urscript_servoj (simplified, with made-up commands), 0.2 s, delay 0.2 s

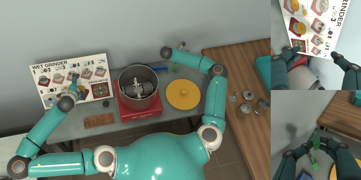R joints 118 56 -93 81 -123 95 21, 677 -330 143, 33 -66 -67, -87 -48 5, 12, tips 0 -14 144, 12 15 146, -12 15 146. L joints 136 119 -96 137 -104 48 52, 508 310 269, 73 -20 -65, 66 1 75, 81, tips 0 50 145, 12 -49 147, -12 -49 147. Torso joints 356. Base. Camera -155 161 1402, 45 -10 -89, -19 -98 1
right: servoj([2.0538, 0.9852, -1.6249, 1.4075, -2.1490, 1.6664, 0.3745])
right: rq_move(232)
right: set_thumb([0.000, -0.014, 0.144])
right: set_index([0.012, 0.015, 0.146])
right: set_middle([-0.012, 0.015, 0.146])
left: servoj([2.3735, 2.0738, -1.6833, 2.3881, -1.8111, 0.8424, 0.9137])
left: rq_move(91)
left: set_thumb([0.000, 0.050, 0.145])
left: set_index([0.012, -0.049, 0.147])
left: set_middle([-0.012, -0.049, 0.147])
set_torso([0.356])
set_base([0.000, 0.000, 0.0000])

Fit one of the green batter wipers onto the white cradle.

right: servoj([2.1730, 1.0441, -1.5675, 1.7102, -2.1240, 1.7400, 0.3264])
right: rq_move(255)
right: set_thumb([0.000, 0.012, 0.130])
right: set_index([0.012, -0.007, 0.136])
right: set_middle([-0.012, -0.007, 0.136])
left: rq_move(90)
set_base([0.000, 0.000, 0.0001])
